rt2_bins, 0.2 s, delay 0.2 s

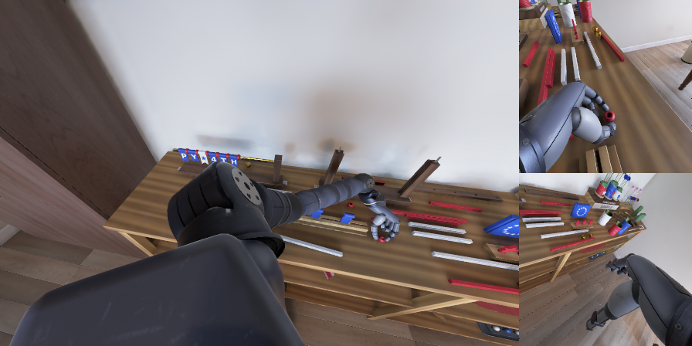R 511 -201 1177, 0 0 -100, 100 0 0, 96, tips 15 -12 123, 21 106 124, 4 106 125, -13 107 122, -28 104 102. L 604 180 855, -27 -47 -84, -87 50 0, 13, tips 15 -27 123, 16 -66 124, 6 -43 71, -10 -40 64, -21 -40 57. Base. Head 70 46. Camera 78 76 1488, 24 65 -72, 94 -34 0

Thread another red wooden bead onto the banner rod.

0 128 128 128 128 128 128 0 128 128 128 128 128 128 128 128 128 128 128 128 128 128 128 127 129 130 128 128 128 255 128 126 127 128 130 127 128 128 127 128 128 127 128 128 127 128 128 128 128 128
